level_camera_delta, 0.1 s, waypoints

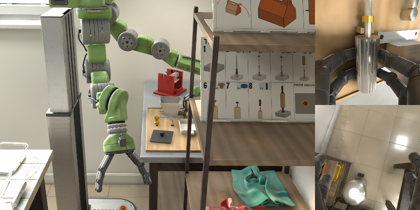R -92 655 918, 13 87 -48, -96 -1 -29, 126, tips 18 -74 147, 18 74 147, -18 74 147, -18 -74 147. L 185 835 1858, -48 87 -1, -87 -48 -1, 28, tips 18 21 145, 18 -23 146, -18 -23 146, -18 22 145. Base. Camera 869, 1 40 92, 100 -2 0

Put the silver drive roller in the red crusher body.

R499500501i500500500m500500500r500500500 L510421510492504487485t500465481i500551466m500551465r500452469 B500500500
